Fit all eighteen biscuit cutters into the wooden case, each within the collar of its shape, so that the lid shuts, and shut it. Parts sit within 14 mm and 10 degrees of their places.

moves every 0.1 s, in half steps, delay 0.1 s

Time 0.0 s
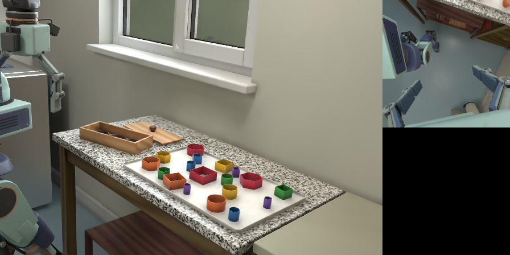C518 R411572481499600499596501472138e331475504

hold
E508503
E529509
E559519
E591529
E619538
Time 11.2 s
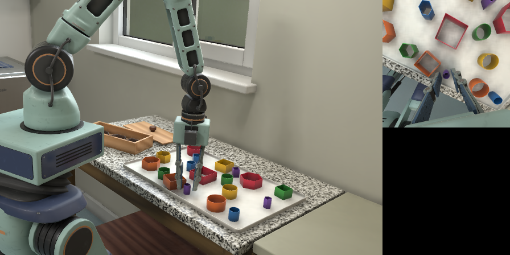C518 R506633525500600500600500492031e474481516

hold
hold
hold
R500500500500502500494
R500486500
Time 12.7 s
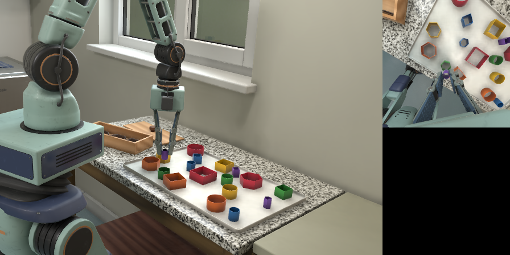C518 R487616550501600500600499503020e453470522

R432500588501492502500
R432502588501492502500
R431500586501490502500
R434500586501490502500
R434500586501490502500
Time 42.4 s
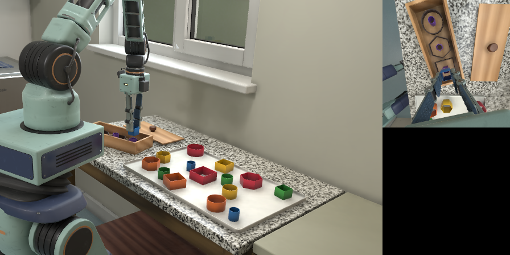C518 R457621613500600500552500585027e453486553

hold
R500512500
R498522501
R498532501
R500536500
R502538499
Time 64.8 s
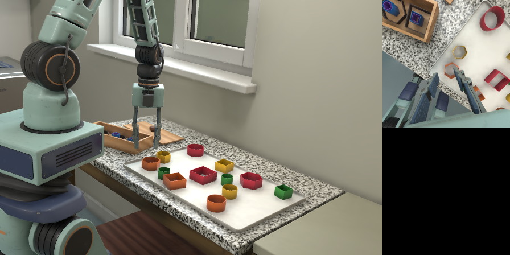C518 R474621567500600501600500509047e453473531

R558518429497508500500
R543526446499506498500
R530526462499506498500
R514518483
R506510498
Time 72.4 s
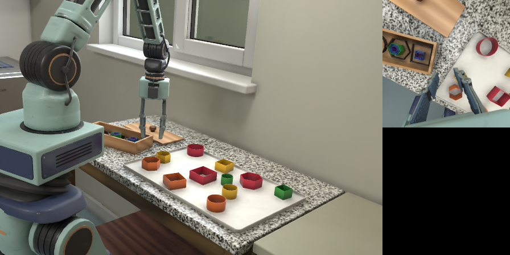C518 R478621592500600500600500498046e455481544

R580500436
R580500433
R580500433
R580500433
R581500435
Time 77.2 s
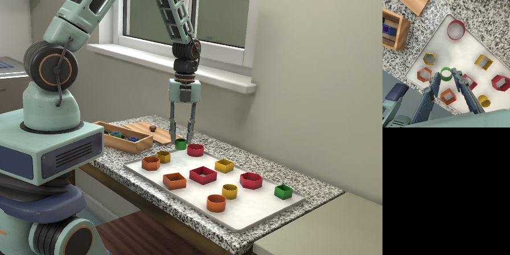C518 R495616575500600499599500512036e462478532

R416500565501494502500
R415500566500494500500
R415500566500492500500
R415500566501492502500e477506535
R416500565501492502500e479508534
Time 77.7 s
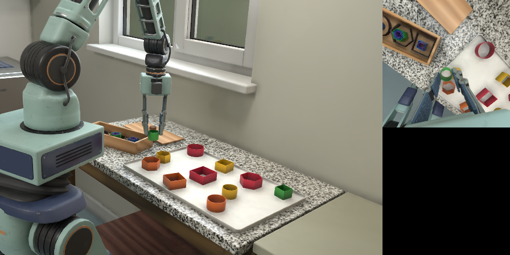C518 R474616592501600500598499518036e454478540

R416500565501492502500
R415500566500494500500
R415500566500494500500
R415500566501492502500
R415500566501492502500
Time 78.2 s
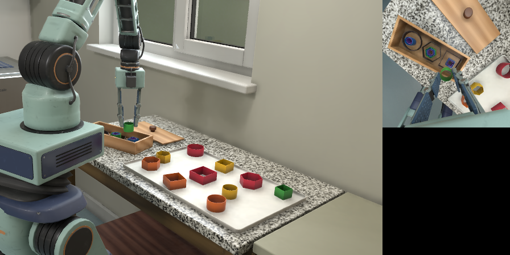C518 R451616610501600499597500524036e446481551

R417500566501492502500
R416502565501492502500
R422508560
R434512552502496499500
R460518536
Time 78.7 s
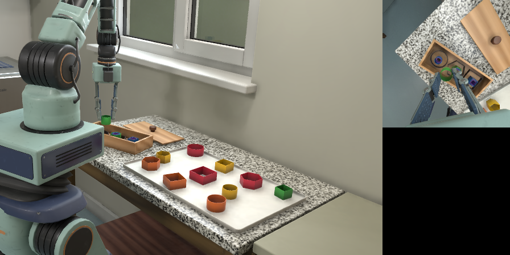C518 R429617628500600500595500531036e437488563

R482520523
R496516511
R498508504501500502500
R498504501
hold
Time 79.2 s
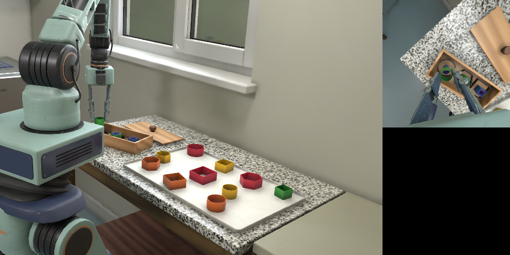C518 R423621634500600500595500532036e434493568

hold
hold
R500510500
R500522500
R500532500
R500536500
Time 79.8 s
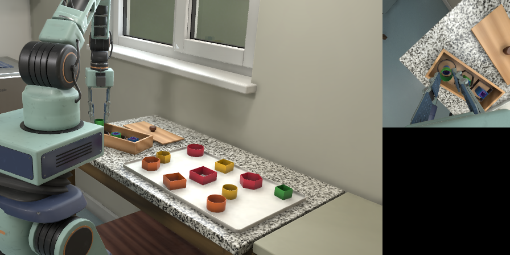C518 R423625634500600500595500532036e434495570

R500536500
R501532502
R501520502
hold
hold
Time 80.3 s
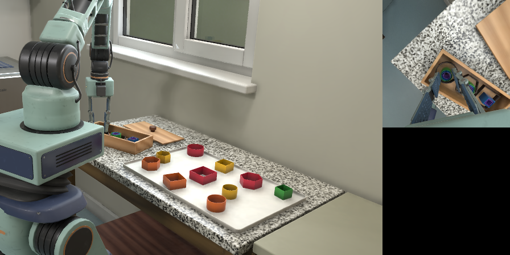C518 R423632634500600500595500532036e434499573

R500502497500500500510
R500502497500500500505
hold
hold
R500494500
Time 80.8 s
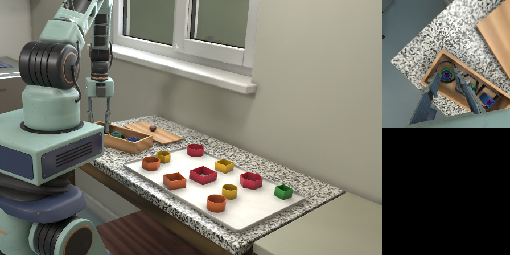C518 R423632633500600500595500532041e434499573

R500474500
R504454499
R526448484500498500500
R551458465500496500506
R573474450500496500500
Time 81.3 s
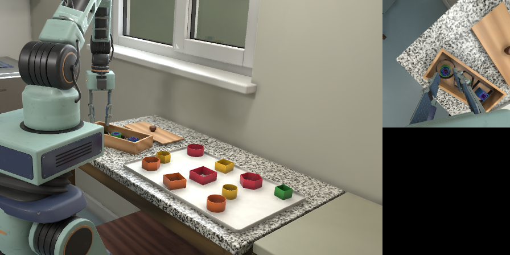C518 R425624632500600501595500532041e435493569

R583490444498496501500
R586498441497496500500
R588500440499496498500
R588500440500496500500
R588500440500496500500
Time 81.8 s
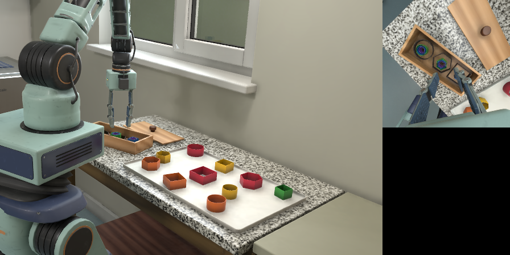C518 R447621617500600500593500536047e446486557

R589500441499496498500
R588500440499496498500
R588500440500496500500
R588500440500496500500
R588502440499496498500
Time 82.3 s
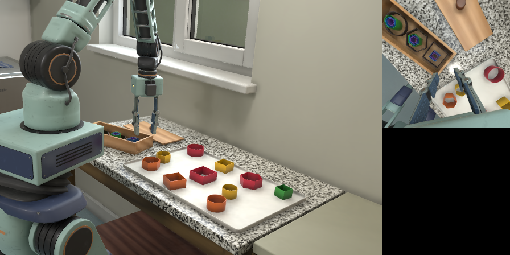C518 R471621600500600501592500540047e458482545

R586502441499496498500
R588500440499496498500e544504456
R588500440500496500500e542506454
R588500440500496500500e538508458
R586500441500496500500e536510459
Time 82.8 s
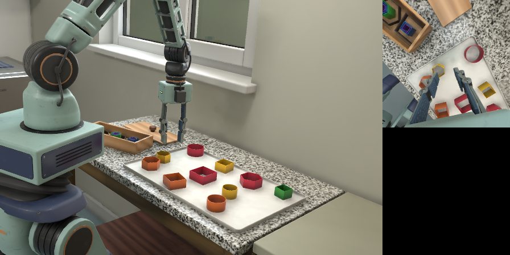C518 R495621583500600500590500543047e469483533

R589498441499496498500e536512459
R588500440499496498500e535514461
R589500441500496500500
R589500441500496500500
R588500443500496497500
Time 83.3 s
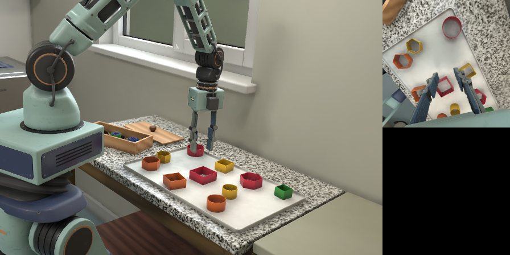C518 R519621567499600500588501547047e479487522

R586500441500496497500
R588500440500496500500
R588500440500496500500
R586500441499496498500
R588500440500496497500
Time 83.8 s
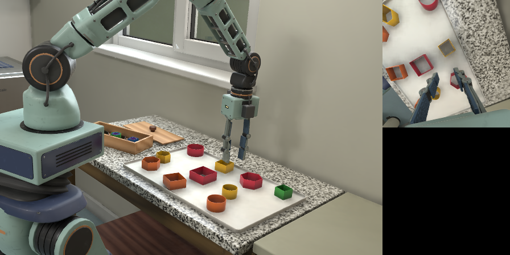C518 R543621550499600500586501551047e489494511

R589500438500496497500
R588502440500496500500
R583508444500496500500
R577518449500496497500
R560524460500496497500
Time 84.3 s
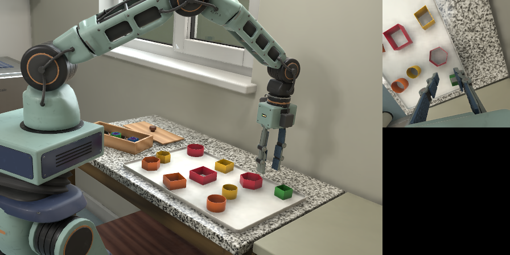C518 R567621534499600500584501554047e498506503

R538526474
R518520487
R506510498
R500504503
hold
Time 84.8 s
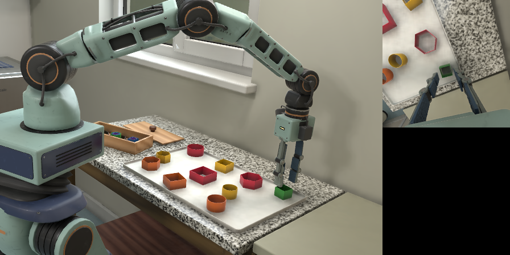C518 R576627528500600500583500556047e503516501

hold
hold
R498512501
R497522500500498500500
R497528500
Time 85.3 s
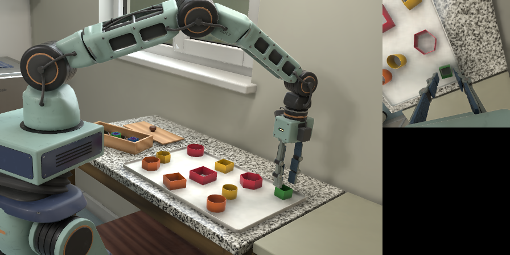C518 R575629528500600500583500556047e503517502

R500524500
R501514502
hold
hold
R500500500500500500485
hold
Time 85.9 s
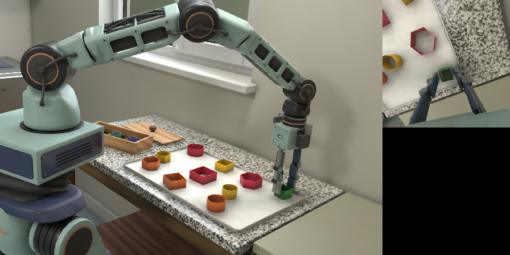C518 R575633528500600500583500556047e504518502

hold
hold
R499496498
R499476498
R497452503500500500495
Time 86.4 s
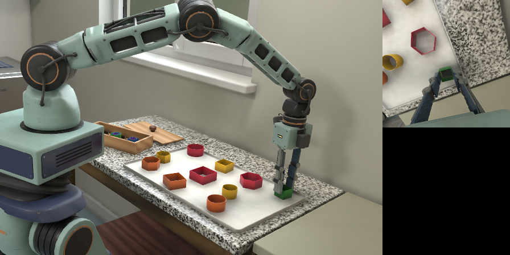C518 R575632528500600500583500556035e504518502

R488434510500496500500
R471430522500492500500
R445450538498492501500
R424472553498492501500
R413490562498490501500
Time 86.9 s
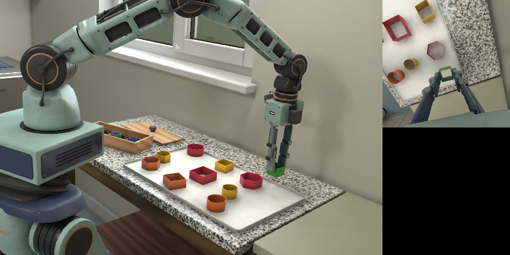C518 R567617534500600500580500560036e497505502

R411498562500490500500e467456517
R412502563501492502500
R412500563501492502500
R412498563500490503500
R412500560498490501500
